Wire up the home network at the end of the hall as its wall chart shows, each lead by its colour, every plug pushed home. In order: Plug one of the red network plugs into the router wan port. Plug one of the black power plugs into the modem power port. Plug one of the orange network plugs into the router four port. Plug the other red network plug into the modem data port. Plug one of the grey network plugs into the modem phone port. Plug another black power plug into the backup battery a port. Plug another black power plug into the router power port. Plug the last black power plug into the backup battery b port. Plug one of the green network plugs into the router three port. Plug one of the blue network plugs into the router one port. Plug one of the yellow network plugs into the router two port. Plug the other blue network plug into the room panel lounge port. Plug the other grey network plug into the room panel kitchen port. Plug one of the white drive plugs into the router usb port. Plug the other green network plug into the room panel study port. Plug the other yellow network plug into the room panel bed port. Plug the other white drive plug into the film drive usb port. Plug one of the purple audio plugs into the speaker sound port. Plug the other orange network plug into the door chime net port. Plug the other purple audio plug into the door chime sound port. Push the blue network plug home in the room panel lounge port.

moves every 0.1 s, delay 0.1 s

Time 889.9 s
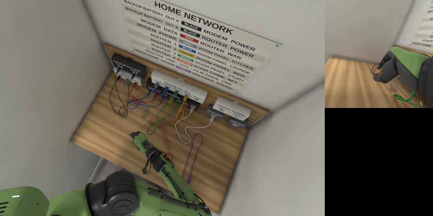C572 R458784303450579535461443572011t515529624i515566626m506543574r490541566e530725218

hold
R500500500500500500500
R500500500
B500500499
B496500489
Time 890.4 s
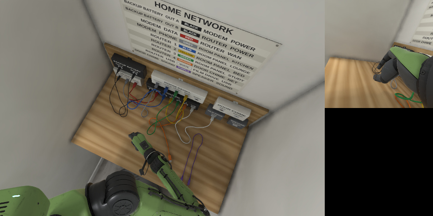C572 R458784302450580534463445575011t515529624i515566626m506543574r490541566e530725217

B489500472
B482501451
B478501435
B477502431
R500500499 B480502438
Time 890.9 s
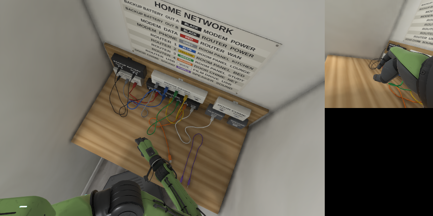C572 R471784292455580539471445579011t515529624i515566626m506543574r490541566e533725196

B486501455
B494501478
hold
hold
hold
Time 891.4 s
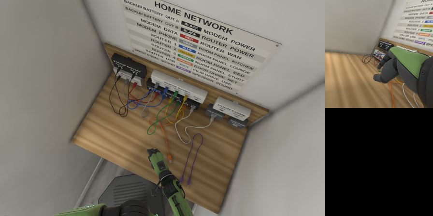C572 R481784283459580544480445581011t515529624i515566626m506543574r490541566e533725184

R500499499
hold
hold
hold
R500499500 B500500500
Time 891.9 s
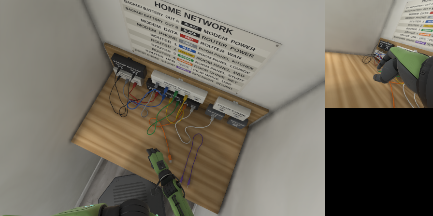C572 R481784283459580544480445581011t515529624i515566626m506543574r490541566e533725185

R500494500e500495500
R500487500e500487500
R500479500e502480501
R500474500e504475502
R500471499e505473502
